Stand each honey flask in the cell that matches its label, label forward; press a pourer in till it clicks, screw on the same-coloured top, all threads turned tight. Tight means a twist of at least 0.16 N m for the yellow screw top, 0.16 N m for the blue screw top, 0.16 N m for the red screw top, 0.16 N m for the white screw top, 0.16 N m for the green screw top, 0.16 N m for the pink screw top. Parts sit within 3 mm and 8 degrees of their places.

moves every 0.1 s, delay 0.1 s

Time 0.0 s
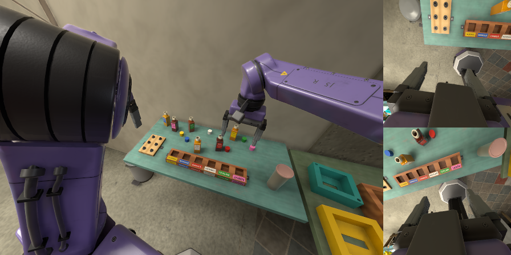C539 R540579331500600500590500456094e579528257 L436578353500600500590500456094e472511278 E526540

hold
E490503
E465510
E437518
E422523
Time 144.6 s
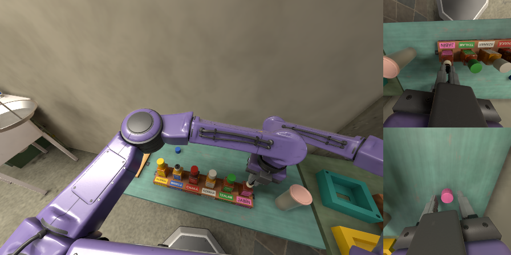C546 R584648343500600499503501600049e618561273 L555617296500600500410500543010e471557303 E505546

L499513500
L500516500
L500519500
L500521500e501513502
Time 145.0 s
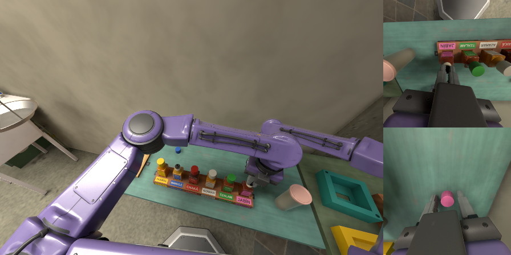C545 R584651344500600500503500600049e618563275 L555620297501600501410501543010e472559305 E505546

L500518501
L500508500
L500499500499500501500
L500497500
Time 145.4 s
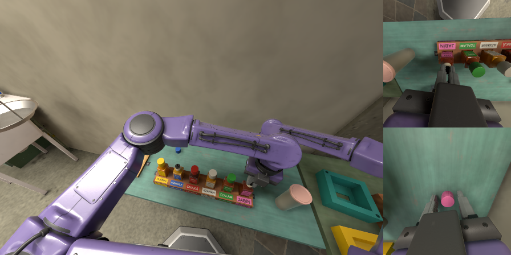C546 R584651343500600500503500600049e618562275 L555621296501600501410500543010e471560305 E505546

hold
hold
hold
hold
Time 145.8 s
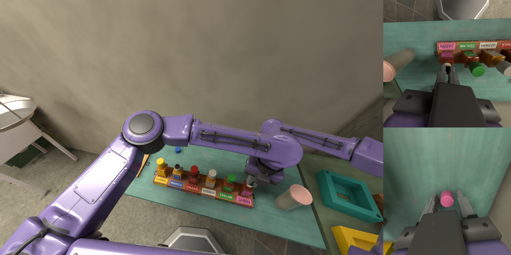C546 R584651343500600500503500600049e618562274 L555620296500600500410500543010e471559304 E505546

hold
hold
hold
R499500500500500500472 L499499500500500500540
hold
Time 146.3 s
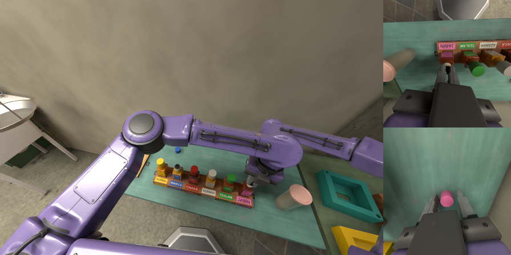C546 R584651343500600500503500600049e618562274 L555620296500600500410500543010e471559304 E505546

hold
L500500500
R500498499500499500500 L500499500
R499488498500493500500 L500491500
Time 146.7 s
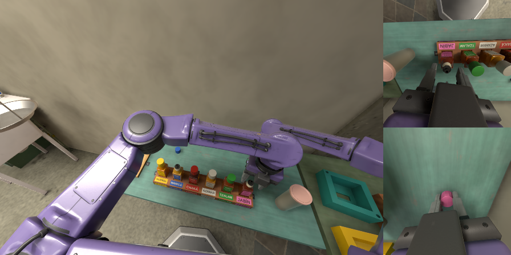C546 R584651343500600500503500600028e618562274 L555620296500600500410500543050e471559304 E505546

R498475496500483500490 L499483501500499500500
R493465490500465500500e509494486 L492482506500494500500
R488462483500448500500e511497483 L483487513500486500500e483491506
R485468477500438500500e512499482 L469494526500473500500e469490510
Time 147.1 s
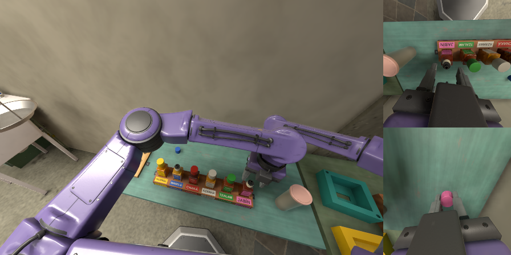C546 R582642341500600500473500596028e620560270 L553615298500600500408500539050e468555305 E505546

R483474474500435500500e510501483 L457500536500461500500e458487512
R483479473499435500500e509502485 L449504543500450500500e451483509
R483481473499435500500e508503487 L446506544500443500500e451482505
R483482473499435500500e507503488 L446511542500440501500e455484502
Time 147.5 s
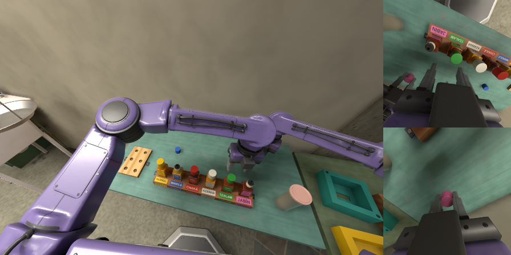C546 R576632331500600500410500543028e624561263 L537615311501600500401501487050e451549308 E505546

R483482473500435500500e506503489 L447515539499439501500e459485499
R483482473500435500500e506503490 L448519537499439501500e462488497
R482482472500434500500e505503491 L448520537500438500500e466491496
R482481471499434500500e504502492 L446521538500440500500e467493495
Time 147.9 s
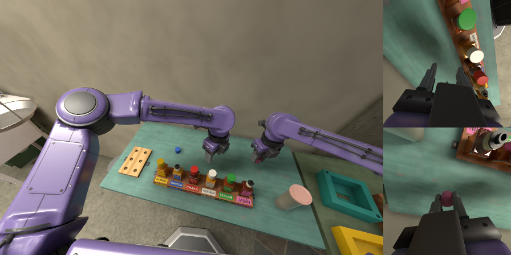C546 R570625321500600501408500461028e627562259 L517621326500600500441500420050e436545307 E505546

R480480469499435500500 L444523538500444500500e469496495
R477477464499440500500 L443524539500453501500e470501496
R474475459500449500500 L444525538500464501500e472507498
R474479459500468500500 L449526535500479501500e474513500
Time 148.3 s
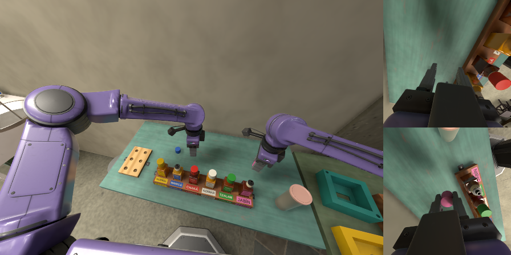C546 R563618311500600500458500409028e628562256 L499628339501600500500500400050e427544306 E505546

R477486463499485500500 L455526530e478517501
R485498476 L470525521
R492508488 L483521512
R498510496 L495513505
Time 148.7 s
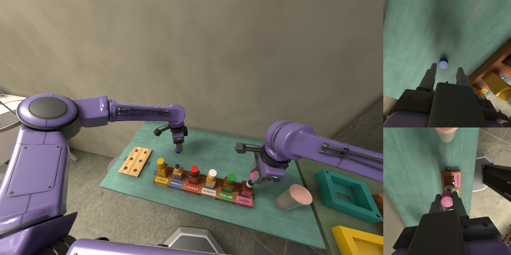C546 R555612297500600501487501401028e628560255 L481639351500600499519499402050e419551307 E505546

L499505501501500500500
R500501500
hold
hold
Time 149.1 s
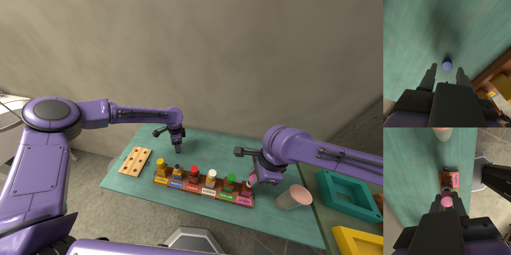C546 R554614296500600500486500401028e628560255 L480641351500600500519500402050e418551307 E505546

L500510500
L500520499
L499526499
L500523500
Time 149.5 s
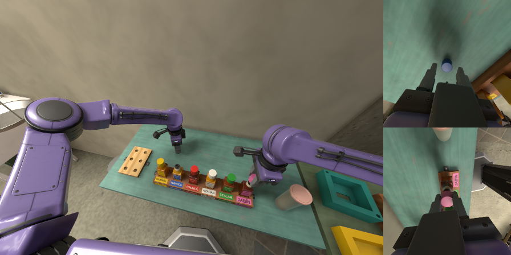C546 R554614296500600500486500401028e628560256 L480646351500600500519500402050e419554308 E505546

L500515500
hold
L500501500
hold
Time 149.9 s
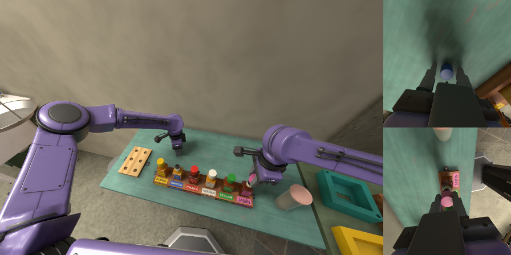C546 R554614296500600500486500401028e628560255 L480651351500600500518500402050e420556309 E505546

hold
L500500500500500500472
hold
hold
hold
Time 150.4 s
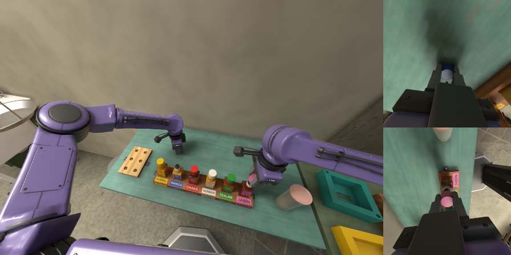C546 R554614296500600500486500401028e628560255 L480651351500600500518500402029e420556309 E505546

L500493499500496500500e497498499
L500481499500489500500e496490496
L500469495500474500490e497478492
R500500499 L500463489499455500500e501466488
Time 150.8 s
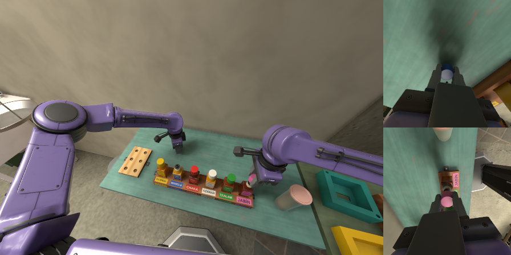C546 R554615296500600500486500401028e628560255 L480647351500600500528500404029e419554308 E505546

L500463483499442500500e504459484
L500466480499436500500e507457481
L501470479500435500500e510459479
L501472479499434500500e513460477
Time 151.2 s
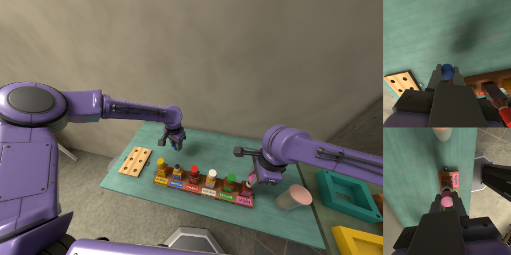C546 R554615296500600500486500401028e628560255 L480634345500600500585500448028e420540303 E505546

L501474478499434500500e516461474
L502476477499434500500e519462472
L503477474500435500500e521463469
L504478472500435500500e523464465
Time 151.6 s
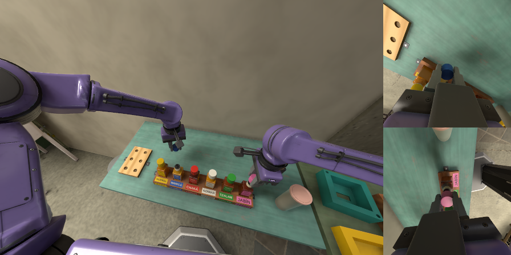C546 R554615296500600500486500401028e628560255 L481623335500600500591500540028e427522290 E505546

L504477468499435500500e525465459
L505476463499436500500e525467453
L506477460499450500500e519473453
L506481458500472500500e508480460
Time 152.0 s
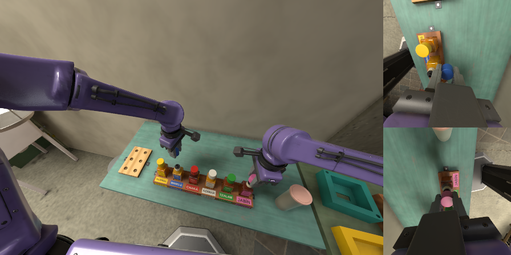C546 R554615296500600500486500401028e628560255 L483615324500600501541499591028e434512277 E505546

L505491466e501489475
L503504480499499500500
L502511492
L501509498
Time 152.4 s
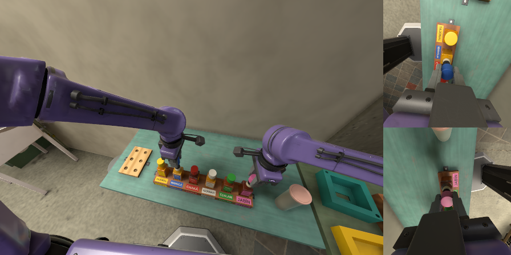C546 R554615296500600500486500401028e628561256 L484613313500600500526500596028e437506267 E505546

hold
hold
hold
hold
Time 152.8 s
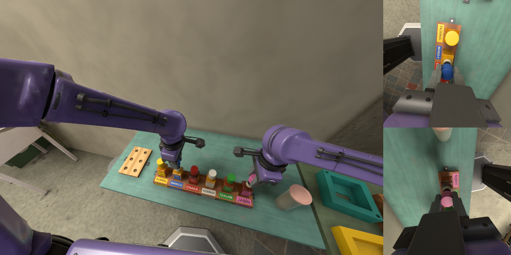C546 R554615296500600500486500401028e628561256 L484615313500600500527500596028e438507268 E505546

R499503501 L501503500
R499507501 L502507500
R499511500 L501511499
R499513500 L501513500
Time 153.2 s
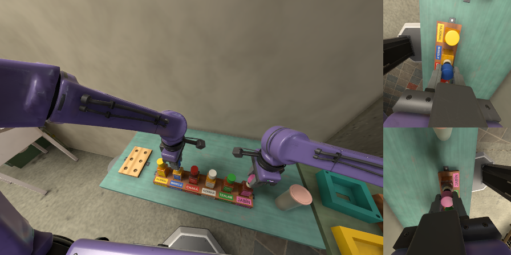C546 R554617296500600500486500401028e628561256 L485617313500600500527500596028e439507269 E505546

R500514500 L500514500
R500513500500504500500 L500513500500504500500
R500510500500524500500 L500509500500524500500
R500511500500546501500 L501506500500546500500e478511519
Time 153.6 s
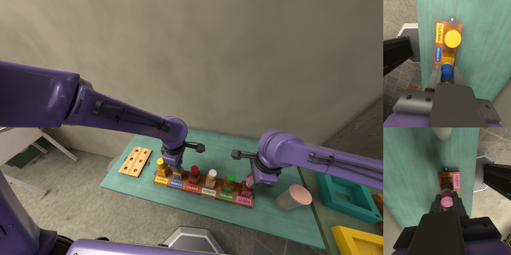C546 R554620297501600500483501402028e628562257 L485621313500600500531500595028e441508271 E505546

R500512500500561501500 L501503501500561500500e468514523
R500510500500566501500 L500503501500565500500
R500506500500566501500 L500503501500565500500e467520525
R500503500500566500500 L501503501500566500500
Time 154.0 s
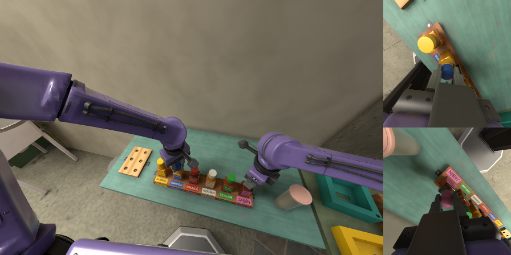C546 R554622297500600500419500441028e628560257 L485622313500600500588500547028e431512278 E505546

R500503500499566500500e498494501 L501503501499566499500
R500503500499566500500 L501503501499566499500
R500503500499566501500 L501503501500566499500e473528520
R500503500499566501500 L501503501500566499500
